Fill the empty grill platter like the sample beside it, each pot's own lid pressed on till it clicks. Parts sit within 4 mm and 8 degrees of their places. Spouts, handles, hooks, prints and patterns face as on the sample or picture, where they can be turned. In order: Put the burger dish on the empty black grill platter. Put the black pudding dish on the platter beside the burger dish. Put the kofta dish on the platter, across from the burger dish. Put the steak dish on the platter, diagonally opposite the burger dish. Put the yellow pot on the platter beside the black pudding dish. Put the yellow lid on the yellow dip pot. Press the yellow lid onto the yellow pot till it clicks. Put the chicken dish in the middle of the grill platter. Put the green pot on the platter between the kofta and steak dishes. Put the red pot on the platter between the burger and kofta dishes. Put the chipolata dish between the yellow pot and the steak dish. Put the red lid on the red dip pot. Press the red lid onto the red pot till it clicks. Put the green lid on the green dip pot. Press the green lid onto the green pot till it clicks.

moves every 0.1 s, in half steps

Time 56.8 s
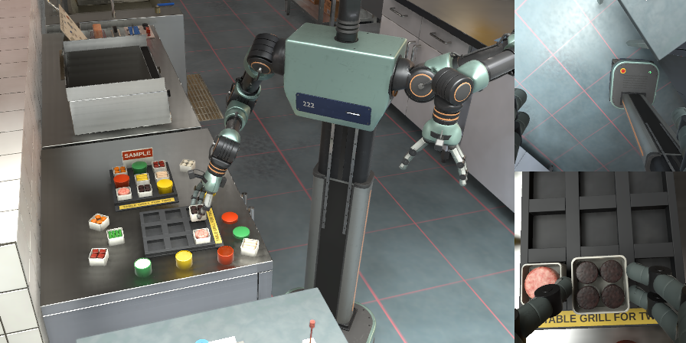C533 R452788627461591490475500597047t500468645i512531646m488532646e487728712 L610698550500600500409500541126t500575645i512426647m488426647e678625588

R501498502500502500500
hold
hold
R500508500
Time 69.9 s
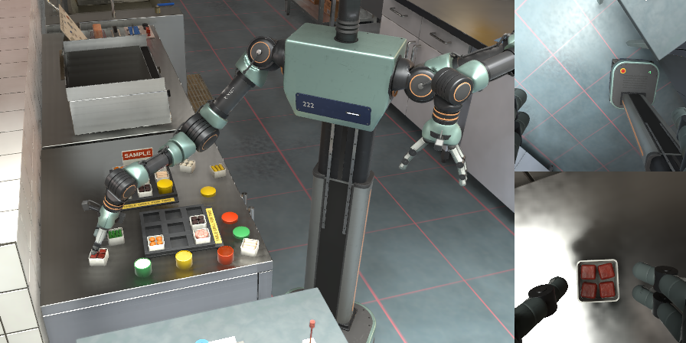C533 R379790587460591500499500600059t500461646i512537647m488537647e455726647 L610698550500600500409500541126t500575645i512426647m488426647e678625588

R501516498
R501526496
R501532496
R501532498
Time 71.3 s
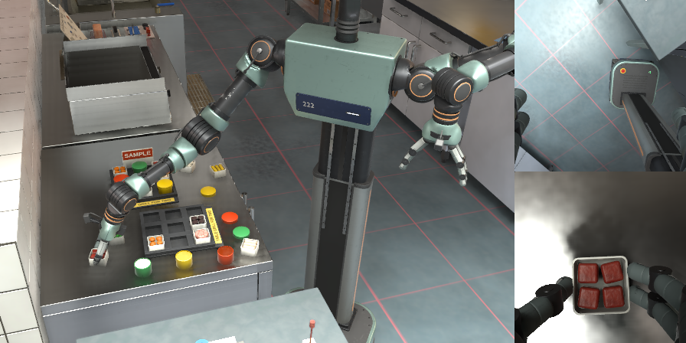C533 R379801586460591500499500600047t500468646i512532647m488532646e456726641 L610698550500600500409500541126t500575645i512426647m488426647e678625588

R504482499
R509470496500498500500
R532460482500490500500
R555454466500484500500
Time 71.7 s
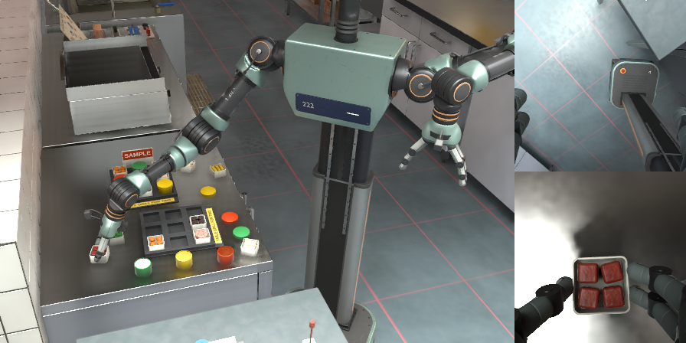C533 R382796584460591499496500600047t500468646i512532647m488532646e457727644 L609698550500600500409500541126t500575645i512426647m488426647e678625588

R573454454500480500500
R578458451500480500500
R573464454500482500500
R563470460500484500500
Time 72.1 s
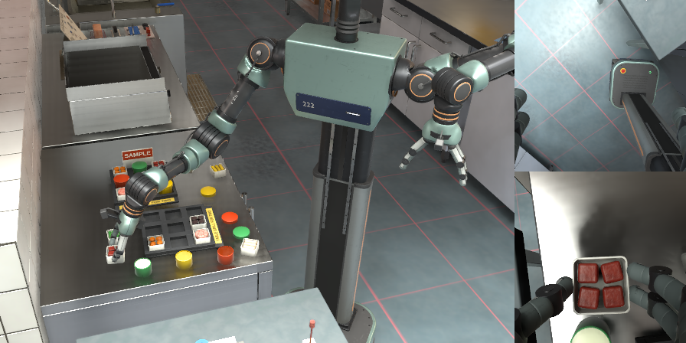C533 R397787574460591493482500598047t500468646i512532647m488532646e464733645 L610698550500600500409500541126t500575645i512426647m488426647e678625588

R545480473500488500500
R527488485
R512494495
R502496499
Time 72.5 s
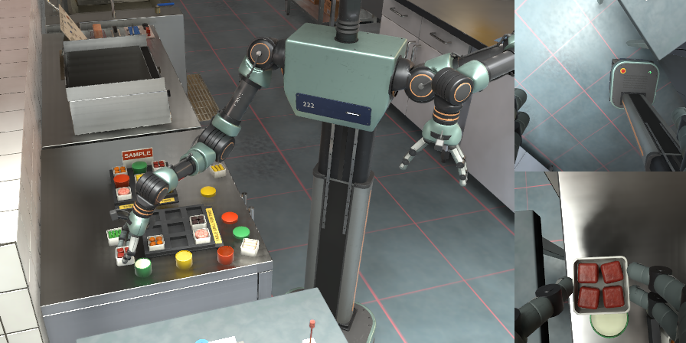C533 R404784569460591491477500597047t500468646i512532647m488532646e467734643 L610698550500600500409500541126t500575645i512426647m488426647e678625588

hold
hold
R501498502500498500500
hold
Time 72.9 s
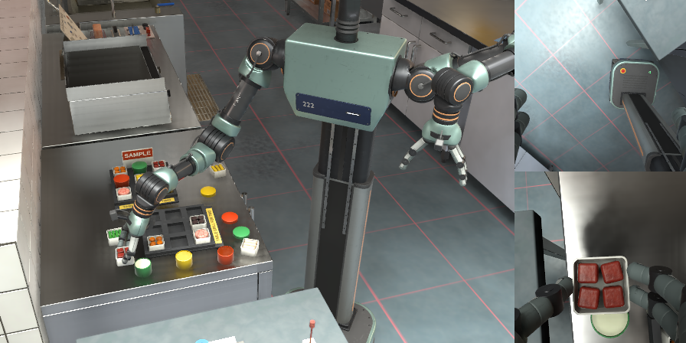C533 R404784569460591491477500597047t500468646i512532647m488532646e467734643 L610698550500600500409500541126t500575645i512426647m488426647e678625588

B497499499
B488495495
B476490490
R499496510498500499500 B463485485
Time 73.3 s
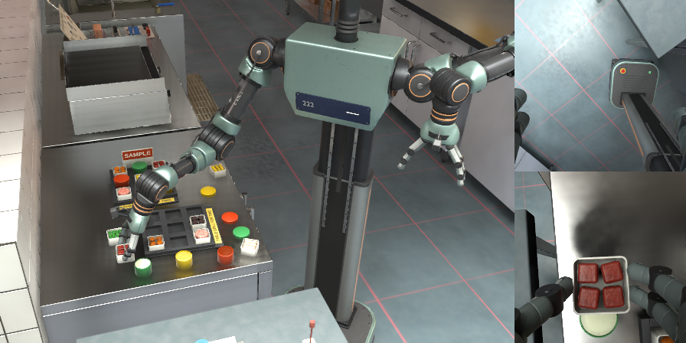C533 R403785575460591492478499597047t500468646i512532647m488532646e467734650 L608699552500600501409499542126t500575645i512426647m488426647e678626592

B452480481
B445477478
B442477477
B440477476
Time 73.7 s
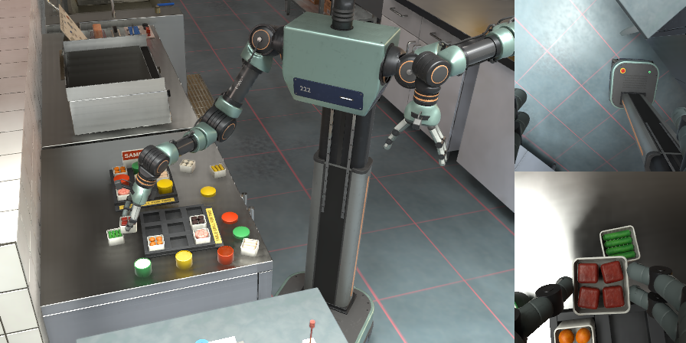C533 R399784611460591493484500599047t500468646i512532647m488532646e468734680 L603698577500600500412500547126t500575645i512426647m488426647e675626609

B444478478
B450479480
B458483483
R501498498 B470488487
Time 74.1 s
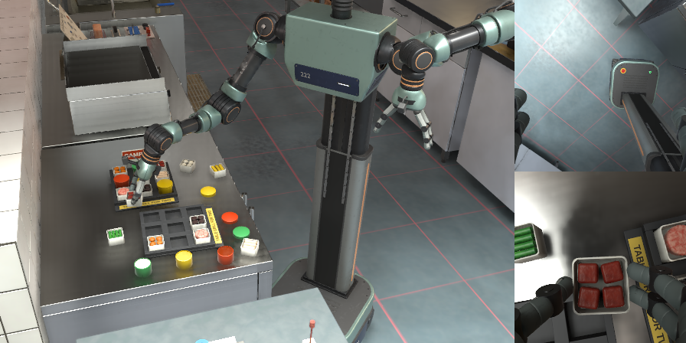C533 R398784644460591496490500599047t500468646i512532647m488532646e471734708 L600698598500600500415500552126t500575645i512426647m488426647e672625626

B482493492
hold
hold
hold
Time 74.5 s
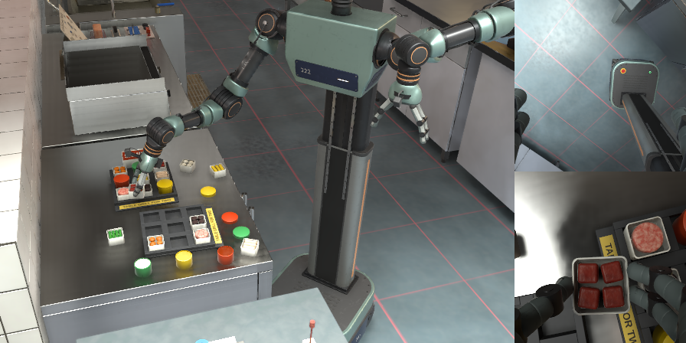C533 R398784651460591496491500600047t500468646i512532647m488532646e472734715 L599698602500600500416500554126t500575645i512426647m488426647e672625629

hold
hold
hold
hold
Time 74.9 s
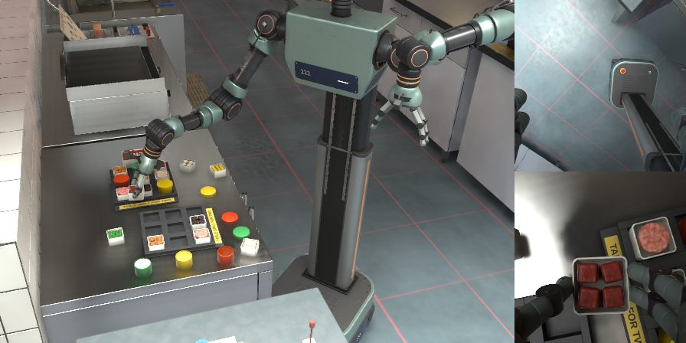C533 R398784650460591496491500600047t500468646i512532647m488532646e472734715 L599698601500600500416500554126t500575645i512426647m488426647e673626629

hold
hold
hold
R508498492500498500500
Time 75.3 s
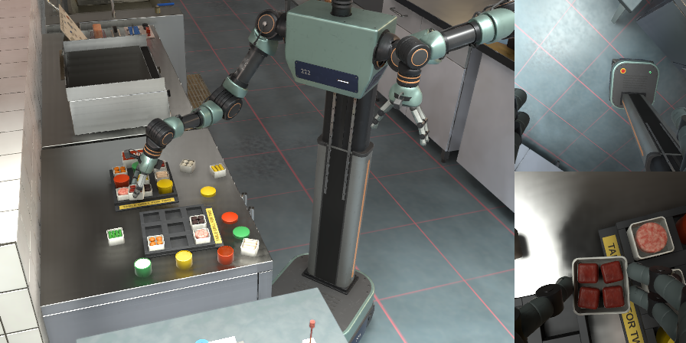C533 R398784650460591497491500600047t500468646i512532647m488532646e472734715 L599698601500600500416500554126t500575645i512426647m488426647e672625629

R521496483500494500500
R538496467500488500500
R549500452500484500500
R553506446500484500500
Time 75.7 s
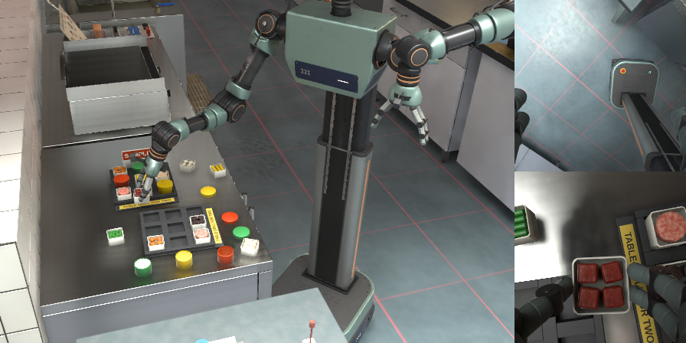C533 R405784644460592494484500599047t500468646i512532647m488532646e476736711 L599698601500600500416500554126t500575645i512426647m488426647e672625629

R547512451500486500500
R532514468500490500500
R517512484498494499500
R507508496
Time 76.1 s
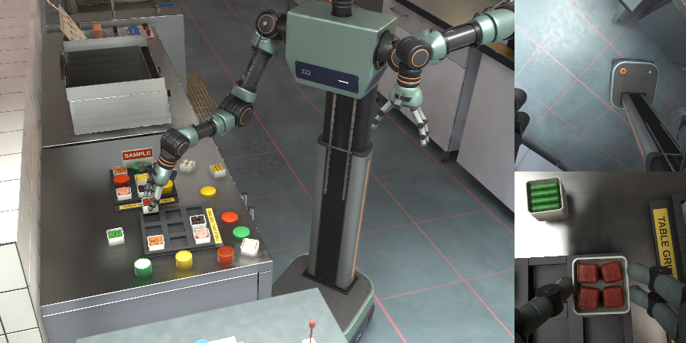C533 R412787636461591491476500597047t500468646i512532647m488532646e481737706 L599698601500600500416500554126t500575645i512426647m488426647e672625629

hold
hold
hold
hold
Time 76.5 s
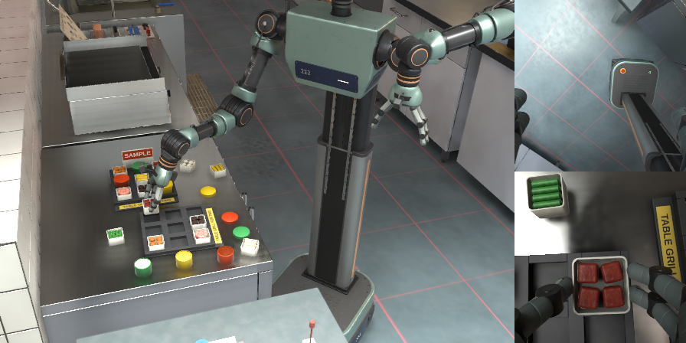C533 R412788636461592490476500597047t500468646i512532647m488532646e482737706 L599698601500600500416500554126t500575645i512426647m488426647e672625629

hold
hold
R497498503
hold
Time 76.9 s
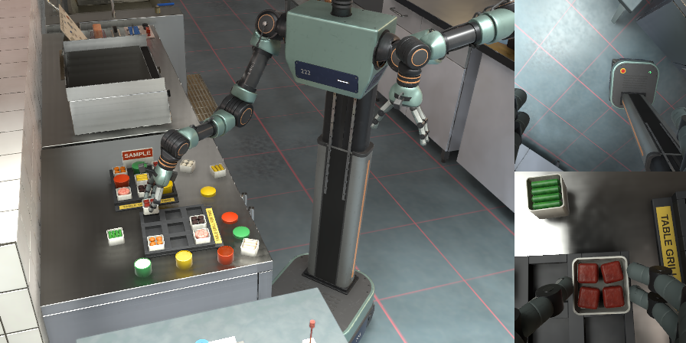C533 R412788636461592490476500597047t500468646i512532647m488532646e481737706 L599698601500600500416500554126t500575645i512426647m488426647e672625629

hold
hold
R501506502
R501516504499498502500
R501524504
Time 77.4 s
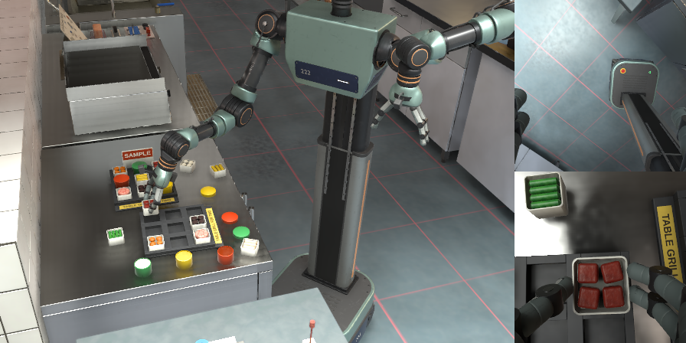C533 R412790636461591490475500597047t500468646i512532647m488532646e482737706 L599698601500600500416500554126t500575645i512426647m488426647e672625629

R501528504
R499524502
R499520502
R499516502
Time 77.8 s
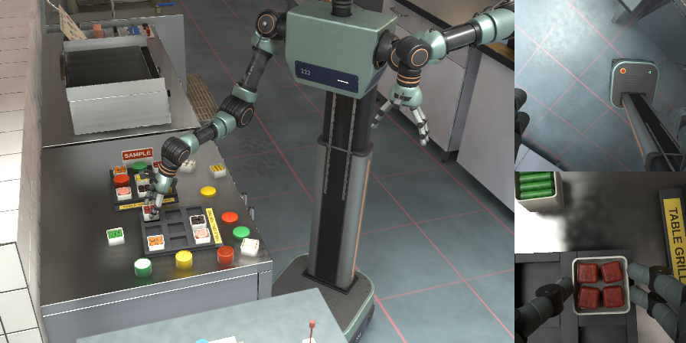C533 R412795636460591490475500597047t500468646i512532647m488532646e482738706 L599698601500600500416500554126t500575645i512426647m488426647e672625629

R501516502
R501514502
R499510502
R499504502
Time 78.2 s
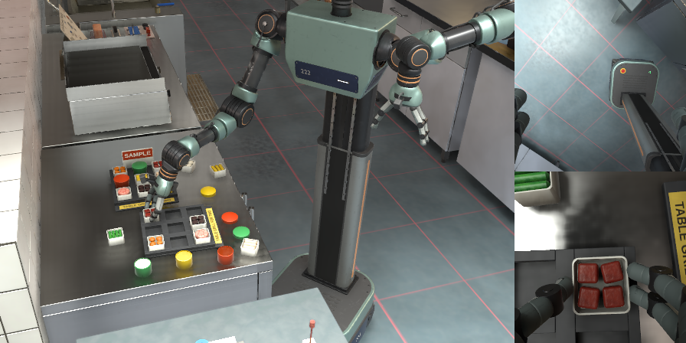C533 R412798636460591490475500597047t500468646i512532647m488532646e482737706 L599698601500600500416500554126t500575645i512426647m488426647e672625629

hold
R501500502
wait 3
R501498502t500502500i500498500m500498500
Rt500501500i500500501m500500501
R499496502t500499500i500502500m500502500
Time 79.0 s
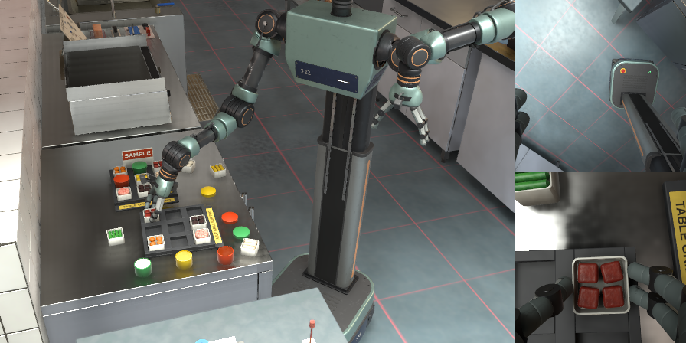C533 R412799636460591490475500597048t500468646i512533647m488532646e482738706 L599698601500600500416500554126t500575645i512426647m488426647e672625629

R499496502t500497500i500503500m500503500
R499492502t500496500i500504500m500504500
R499486502t500495500i500504500m500504500
R499476502
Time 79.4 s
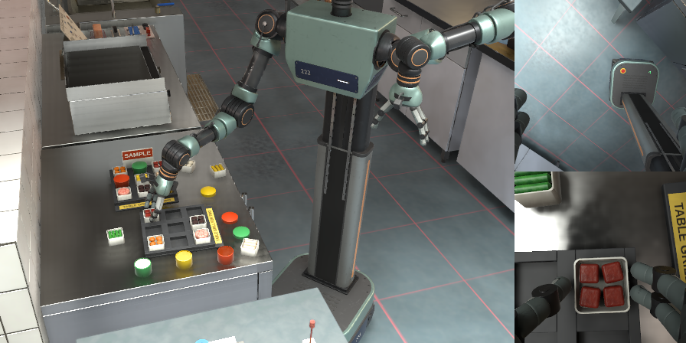C533 R412797636460591490475500597055t500464646i512536647m488536647e482738706 L599698601500600500416500554126t500575645i512426647m488426647e672625629

R502470501
R513466485498488501500
R524472465497476503500
R535480450497468503500
